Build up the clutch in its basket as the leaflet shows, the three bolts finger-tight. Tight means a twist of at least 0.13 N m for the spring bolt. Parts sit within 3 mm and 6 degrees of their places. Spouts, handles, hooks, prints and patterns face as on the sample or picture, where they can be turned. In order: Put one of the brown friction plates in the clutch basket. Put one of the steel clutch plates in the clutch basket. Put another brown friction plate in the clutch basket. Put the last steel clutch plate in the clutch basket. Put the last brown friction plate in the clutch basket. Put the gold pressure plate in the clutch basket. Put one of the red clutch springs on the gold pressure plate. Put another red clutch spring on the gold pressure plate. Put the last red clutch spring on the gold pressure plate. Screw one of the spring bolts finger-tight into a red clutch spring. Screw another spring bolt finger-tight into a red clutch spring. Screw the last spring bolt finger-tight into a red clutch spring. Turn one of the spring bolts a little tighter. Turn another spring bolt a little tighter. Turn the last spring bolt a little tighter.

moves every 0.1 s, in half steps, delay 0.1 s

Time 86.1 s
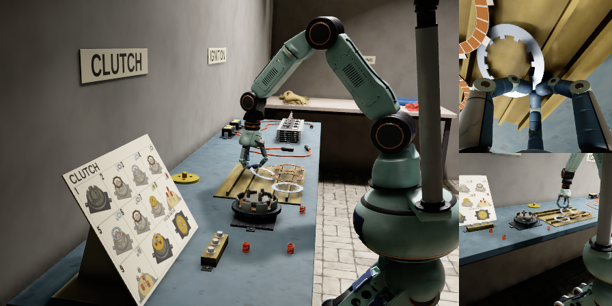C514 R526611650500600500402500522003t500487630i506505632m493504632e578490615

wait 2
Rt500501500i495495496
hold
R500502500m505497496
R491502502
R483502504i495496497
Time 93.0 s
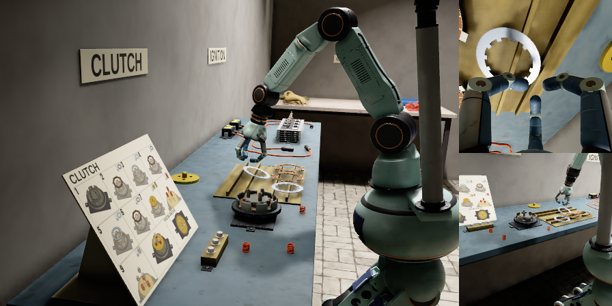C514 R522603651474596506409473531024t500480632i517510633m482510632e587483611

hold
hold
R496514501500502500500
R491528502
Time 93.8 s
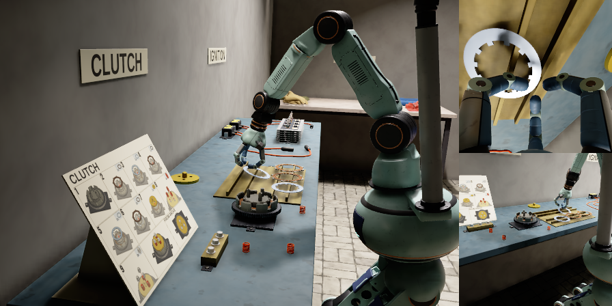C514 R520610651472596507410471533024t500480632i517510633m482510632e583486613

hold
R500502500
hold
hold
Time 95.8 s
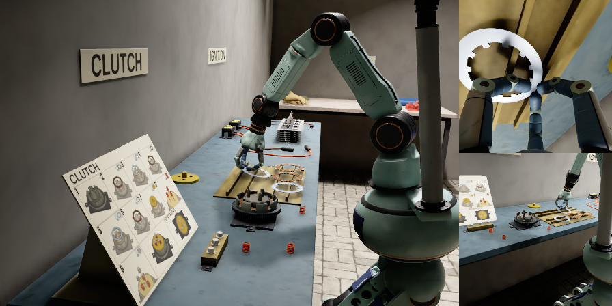C514 R520612652472596507410471533008t500485632i507507634m491505630e582487614

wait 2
R502494499
R503490497499498496500
R503492497498496489500
R500498498496492483500
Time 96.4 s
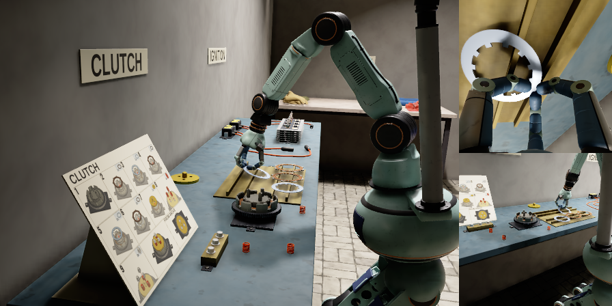C514 R520611651474596506409474532007t500485632i507506633m491505630e582486614

R499500498496492481500
R497500497496492481500
R497500495496490481500
R497500497496492481500
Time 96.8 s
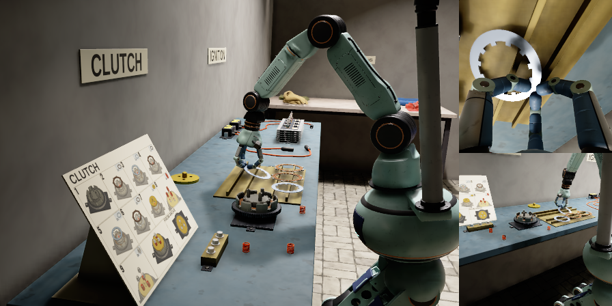C514 R520610650488599502404488527007t500485633i506506632m491505629e580489614

R499500498498494483500
R499500498499494487500
R499500498
hold
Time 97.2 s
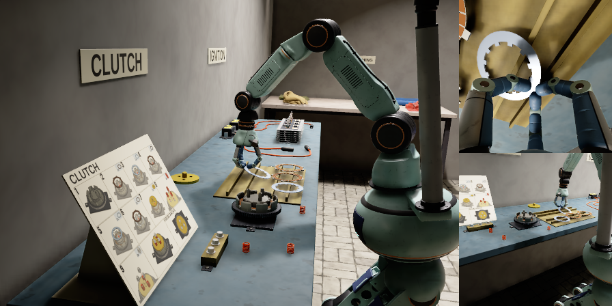C514 R520611650499600500402499522007t500484633i506506632m491505629e576492615

hold
R491500502
R483502502
R479502503
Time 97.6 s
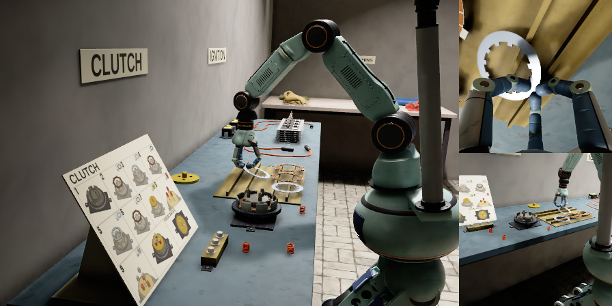C514 R519611650499600500402499522007t500484633i506506632m491505629e575492615

R479502503
R477502503
R477504503
R479506503
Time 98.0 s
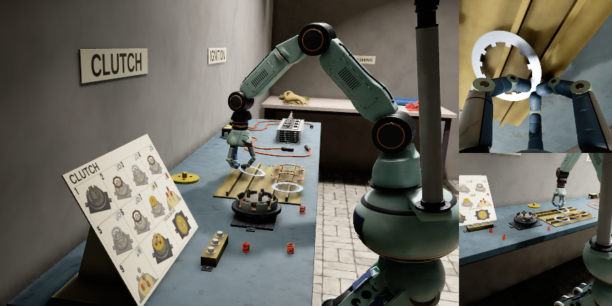C514 R514611651499600500402499522007t500485632i506506632m491505630e573495616

R483510502
R489514502500500500500
R494516501
R498510501
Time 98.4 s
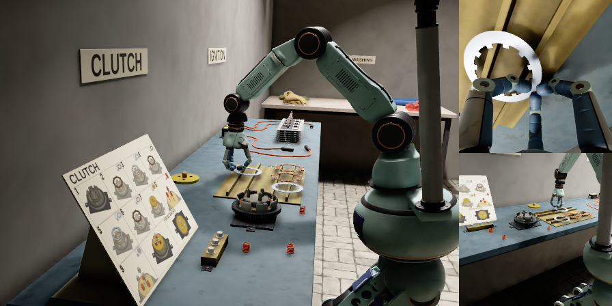C514 R511613651500600500402500522007t500485631i506507633m491505630e570497617

hold
Rt500501501i498497498m500500501
Rt500499502m499501502
Ri499498499m499501501
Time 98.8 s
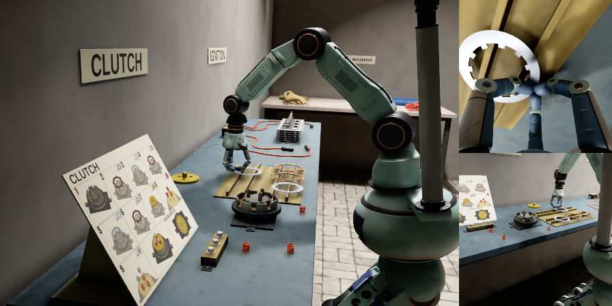C514 R511614651500600500402499522003t500489630i506504632m491505630e569498617

Rt500497502i502500499m497502501
R500502500t500493502i508504500m494504502
Rt500491503i512506500m492505502
Rt500491503m493504502
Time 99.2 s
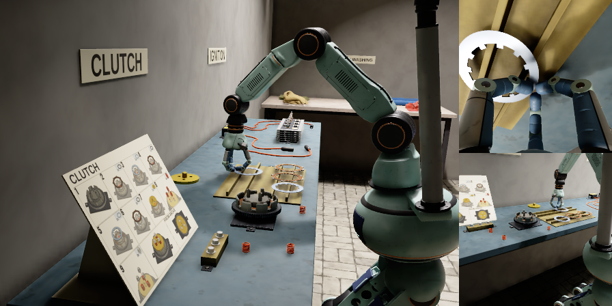C514 R511614651499600500402499522014t500485631i511507632m486508632e569498617

Rt500492503
Rt500493502
Rt500493503
hold
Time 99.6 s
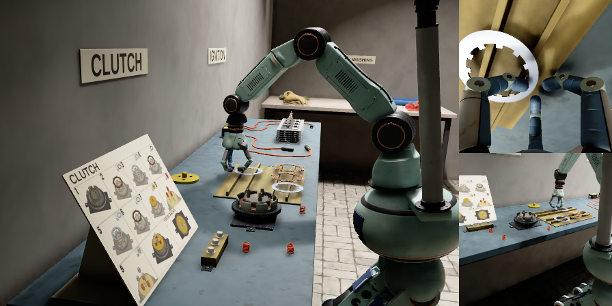C514 R511614651499600500402499522025t500479631i518510632m482510633e569498617

hold
R502502499t500496504
R502494500
R500482500
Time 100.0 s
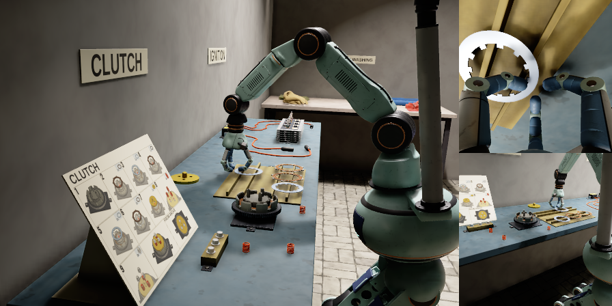C514 R511613651500600500402499522026t500478632i518510632m482510633e569498617

R500470500
R500462500t500503499
R500466500t500504498
R498474500
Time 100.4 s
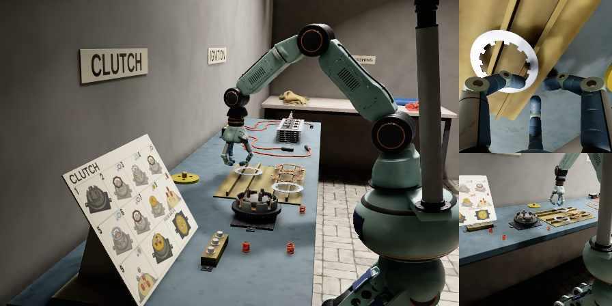C514 R511607651499600500402499522027t500476634i518510632m482510633e572495616

R500486500499500498500
hold
R500500500500500500500
hold
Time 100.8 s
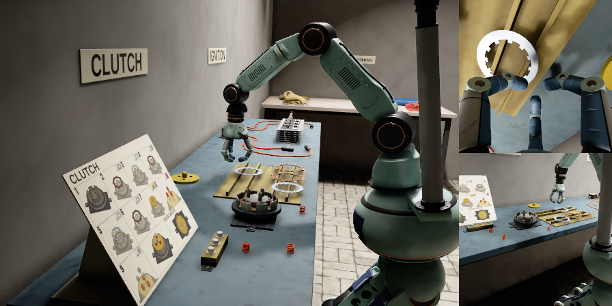C514 R511604651500600500402500522026t500479633i518510632m482510633e573494616

hold
R517502496
R532504493500500502500
R537502492
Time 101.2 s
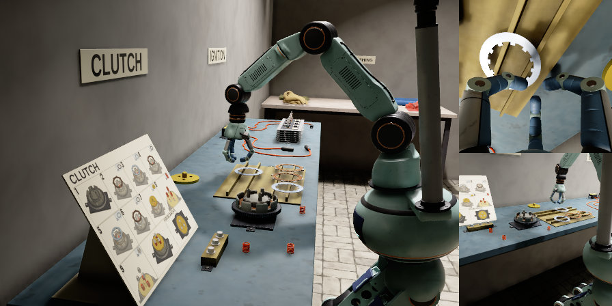C514 R513605651500600500402500522026t500479633i518510632m482510633e574493615

R530502493
R517502496500498500500
hold
hold
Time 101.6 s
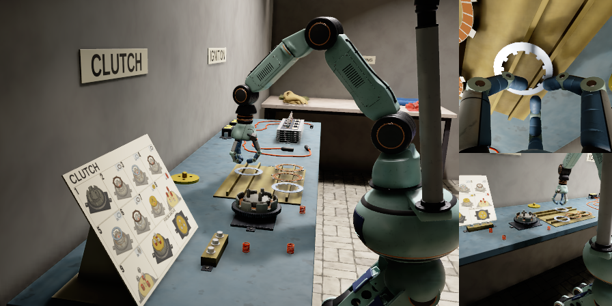C514 R519605649499600500402499521026t500479633i518510632m482510633e577490614

hold
Rt500493506i507504506m494504506
Rt500475514i523513515m477513515
Rt500456515i538522516m462522515
Rt500451508i545526508m455526508
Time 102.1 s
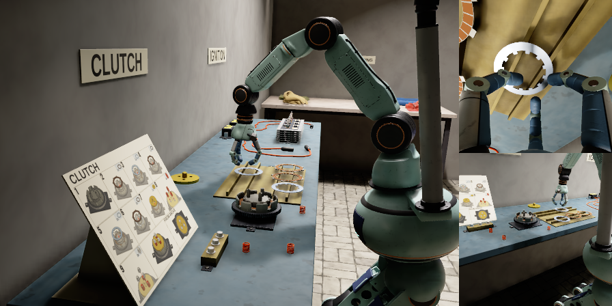C514 R519605649499600500402499521070t500456646i537521646m463521647e577490614

Rt500467501i531518501m469518501
Rt500479497i519511497m481511497
hold
hold
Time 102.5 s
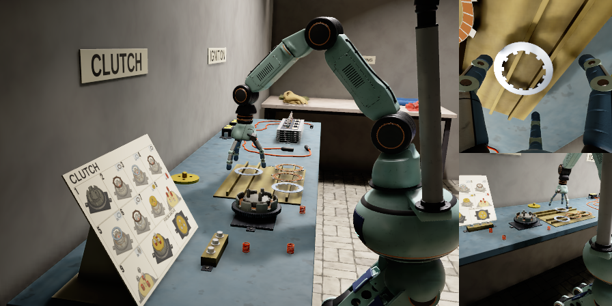C514 R519605649499600500402499521142t500421647i568539647m432540647e577490614

hold
hold
R500500500500486500500
R502500499500470500500
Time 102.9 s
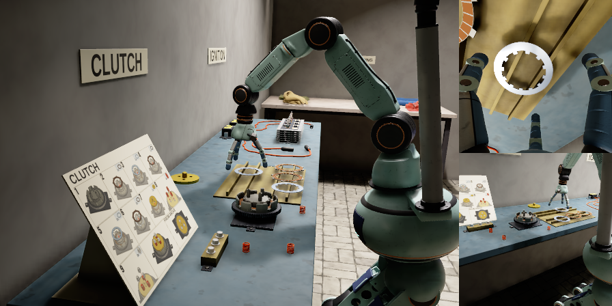C514 R519605649499600500402499520142t500418646i571541647m429541647e577490614

R503500497500466500500
R503500497500466500500
R503500497500464500500
R503500497500466500500
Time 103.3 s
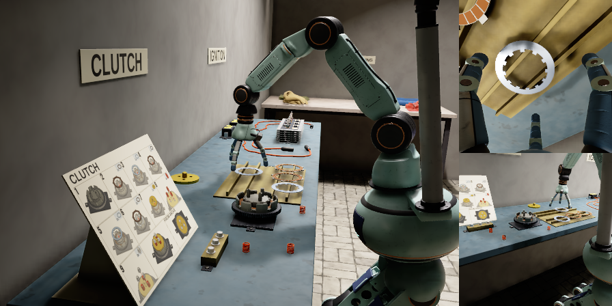C514 R519605649499600500400499490142t500418646i571541647m429541647e578490614

R503500497500468500500
R503500497500472500500
R503500497500478500500
R500500498500484500500
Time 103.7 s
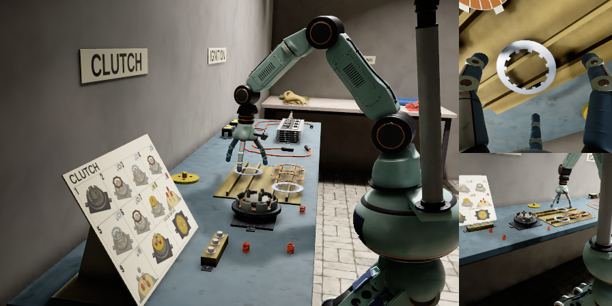C514 R520605648499600500404499471142t500418646i571541647m429541647e578489613

R500500500500492500500
hold
hold
Rt500487493i495497500m505497500
Rt500478487i492495502m509495502
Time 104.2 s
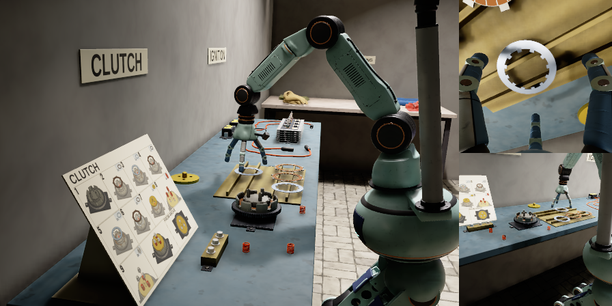C514 R520605648499600500406499466142t500418646i570541647m429541647e578489613

Ri491495502m509494502
Ri490494502m510494502
Ri491495501m509495501
Ri493496500m508496500
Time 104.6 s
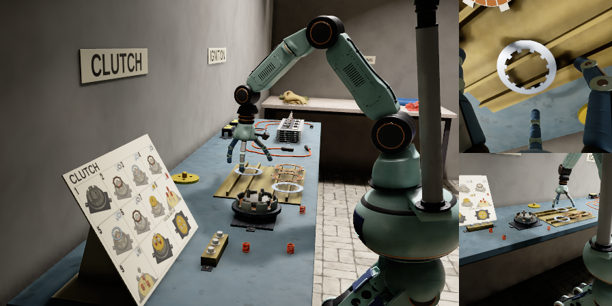C514 R520605648499600500406499466142t500396634i558533649m442533649e578489613

Ri494496499m507496499
Ri494497499m507496499
Ri494496499m507496499
Ri493496498m506497498
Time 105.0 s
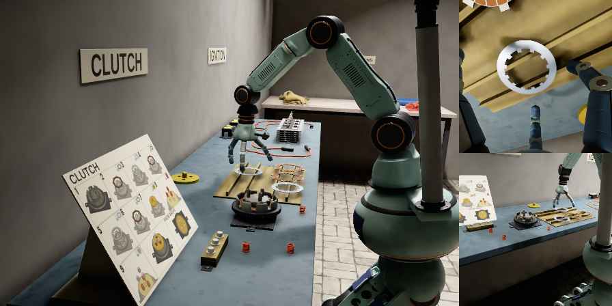C514 R520605648499600500406499466130t500396633i550529648m451529648e578489613

hold
Rm502499499
R500502500
R500516498500498500500
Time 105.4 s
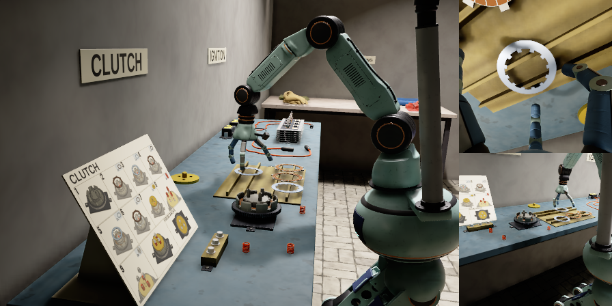C514 R520605648499600500406499466123t500396633i545526647m455526646e578489613

R502532499
R500536498t500499499
R500528500
R500516500
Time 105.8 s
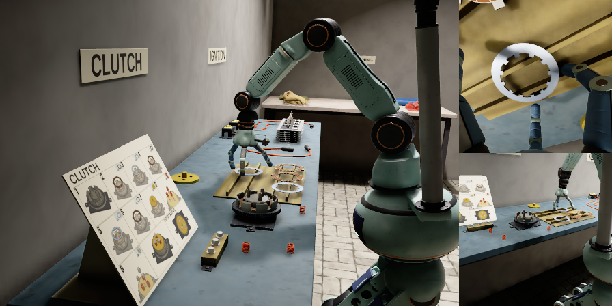C514 R520611648499600500406499466123t500395633i545526647m455526646e576491614

hold
hold
hold
R500500500t500525513i495498500m504497500
Rt500539514
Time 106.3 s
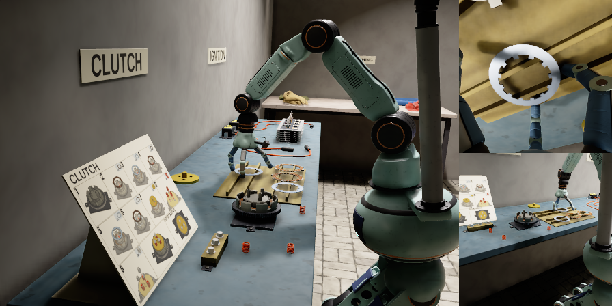C514 R520612648499600500406499466123t500395633i545526647m455526646e575492615

Rt500536511m504497500
Rt500523503i496497500m504497500
Rt500504502i497498500m503498500
Ri495497500m506496500
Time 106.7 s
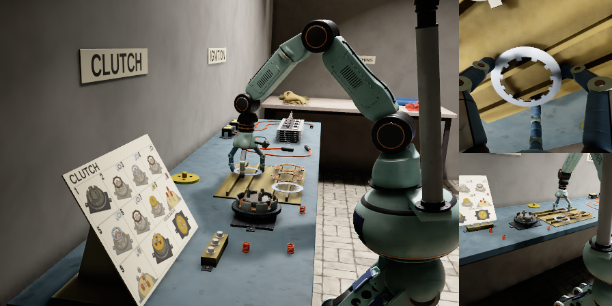C514 R520612648499600500406499466098t500429645i542525647m456527647e575492615

hold
Rt500503501i494497500
Ri495498499m506495499
Rt500509500i494495499m507495499
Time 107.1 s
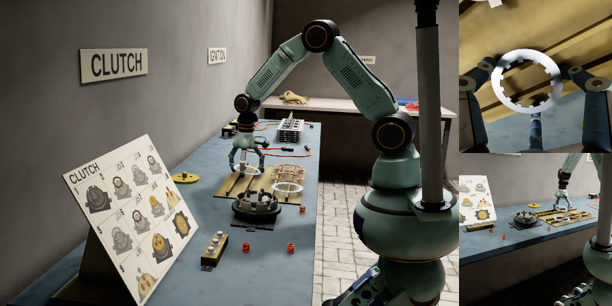C514 R520612648499600500406499466091t500429647i538523647m461524647e575492615

Rt500510500i495495499m506495499
Rt500502501i503502500m497501500
Rt500502501i502503500m497501500
Rt500502501m497501501
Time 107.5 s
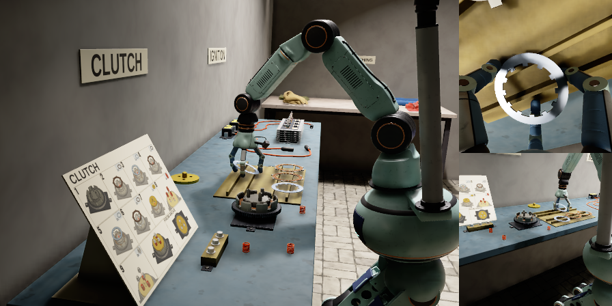C514 R520612648499600500406499466082t500435648i535521646m464521646e575492615

Rt500502501i503502500m497501500
Rt500502501m497501500
Ri503501500m497501500
Rt500500501i503501500m497502500
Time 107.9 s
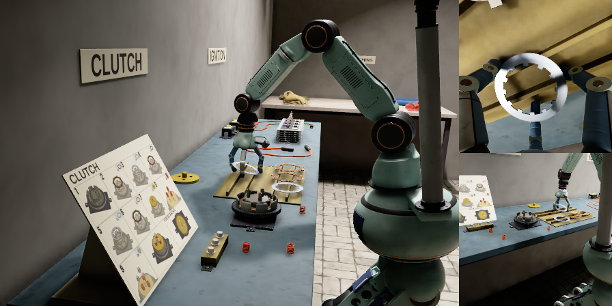C514 R520612648499600500406499466087t500436649i538524646m460523646e575492615

Rt500499500i503501500
Rt500497499i503502500m497502500
Rt500496499i503502500
Rt500498500m497502500
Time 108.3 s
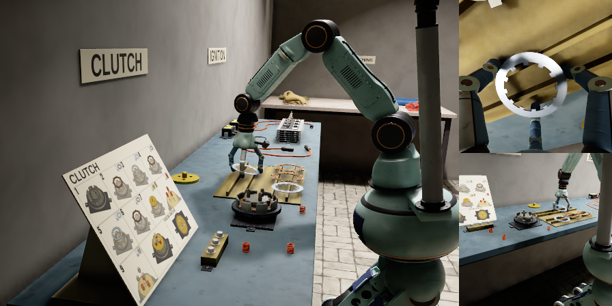C514 R520612648499600500406499466094t500434648i542526646m457525646e575492615

Ri502501500m497502500
Rt500499500
Rm498501500
hold
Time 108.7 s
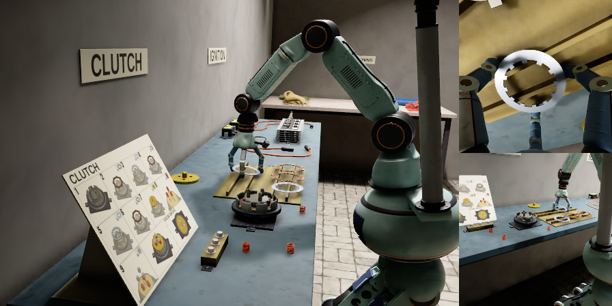C514 R520612648499600500406499466098t500432648i544527646m454527646e575492615

Rt500499500
hold
Rt500500499i503500500m497502500
Rt500500501
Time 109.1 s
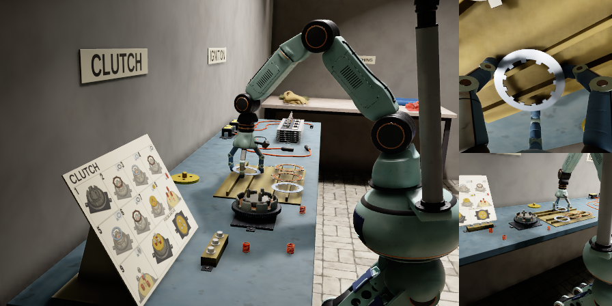C514 R520612648499600500406499466100t500431648i544527646m453527646e575492615

Ri503501500
Rt500501501i503501500
Rt500498500m499501500
Rt500497499i502501500
Rt500498499
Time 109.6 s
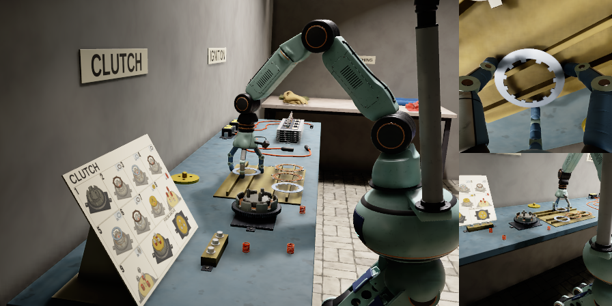C514 R520612648499600500406499466105t500430649i548527646m451529646e575492615

Rt500498499i501501500
hold
Rt500500501
hold
Ri501500500
Rt500498499
Rt500497499
R500492500
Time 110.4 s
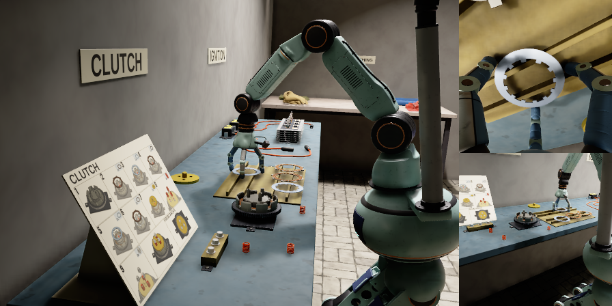C514 R520612648499600500406499466108t500428648i549528646m450529646e575492615

R500484500500502500500t500499500i501501500
R500484500500514500500
R500488502500526500500
R497492503500532502500t500499500
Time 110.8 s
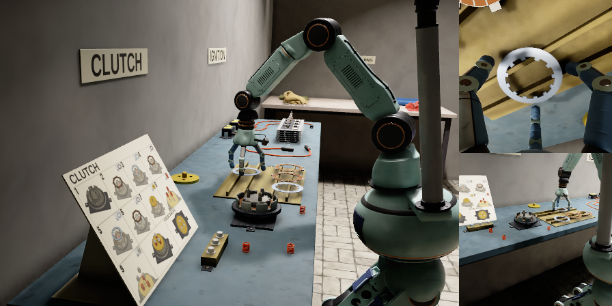C514 R520609648499600500403499475110t500426648i550529646m450529646e576491614

R495494503500534502500
R495496505500536500500
R494498507500534500500t500499500
R494502507500534500500
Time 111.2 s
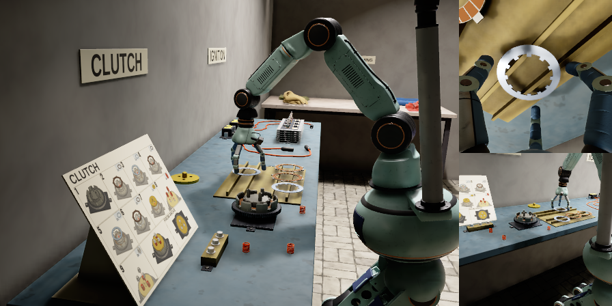C514 R519608649498600500400498501111t500424648i550529646m450529646e576491614

R495504505500534500500t500499500
R497508503500530500500t500499500
R500512502500522500500
R500516500500512500500t500498499
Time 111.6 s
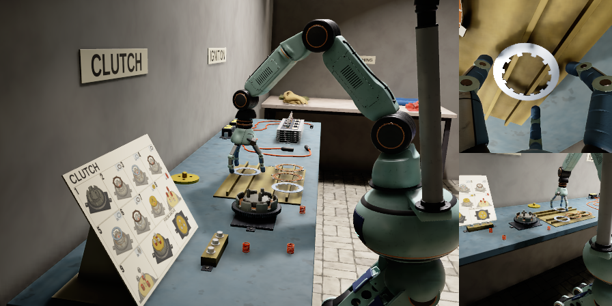C514 R518610650498600500402498522112t500423648i550529646m450529646e575492615

R500516500
R500510500
hold
Rt500501500
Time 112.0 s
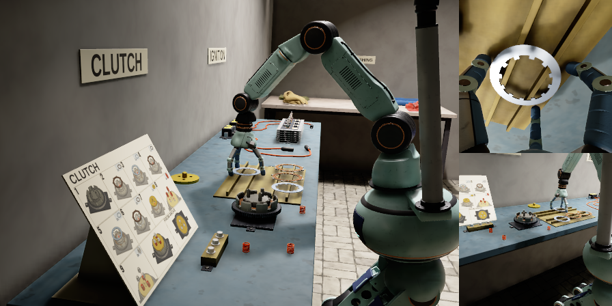C514 R518612650498600500403498525113t500421647i550529646m450529646e574493616

hold
Rt500500499i497498500m503498500
hold
hold
Ri497498500m503498500
Ri497498500m503498500
Rm503498500
Ri498499500m503498500
Ri498499500
Rm502499500
Ri498499500
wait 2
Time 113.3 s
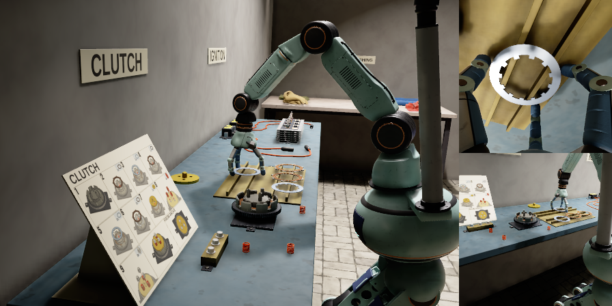C514 R518612650498600500403498525103t500421646i544525646m457525646e574493616

R500498500
R500496500
R500494500
R500494500
hold
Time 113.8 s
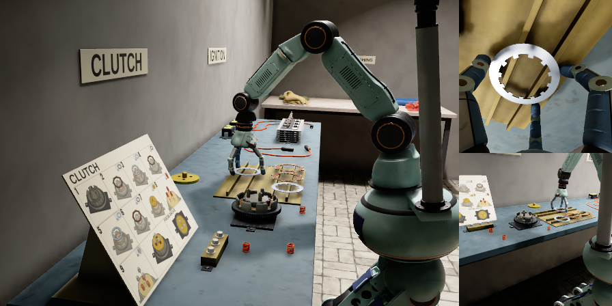C514 R518611650498600500403498525102t500421646i543525646m457525646e575493615

hold
hold
R500502500
R500504500
R500506500500498500500
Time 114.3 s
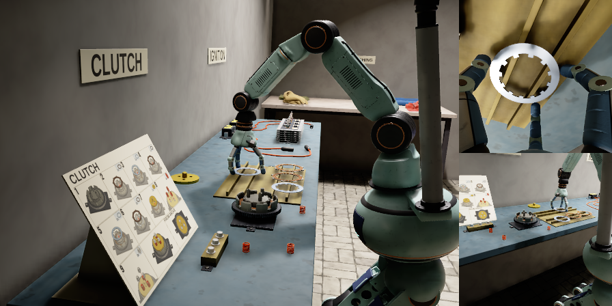C514 R518611650498600500403498525102t500421646i543525646m457525646e575493615

R500506500
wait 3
Rt500503500i497499500m503498500
hold
Rt500503500
Rt500505501i498498500m503498500
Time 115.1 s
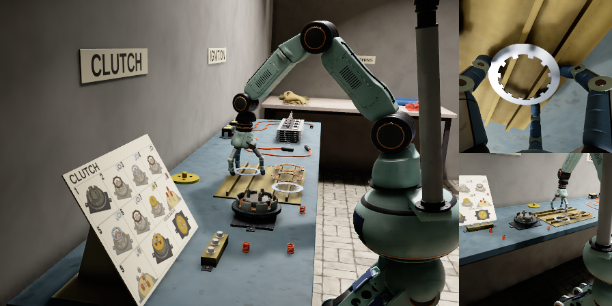C514 R518612650498600500403498524099t500425646i542525646m458525647e574493616

Rt500507502
hold
Ri498497500
Rt500506501i498496500m503497500
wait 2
R500498500
R500496500
R500494500
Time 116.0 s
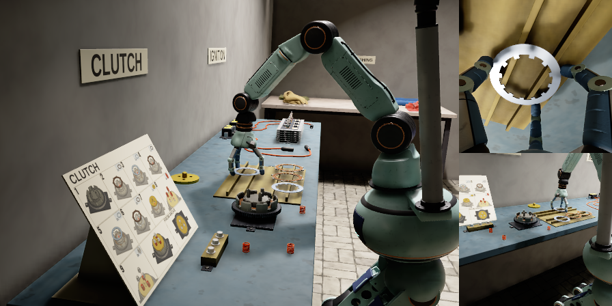C514 R518612650498600500403498524099t500426646i543525647m458525647e574493616

R500492500
hold
hold
hold
R501492478500506500500
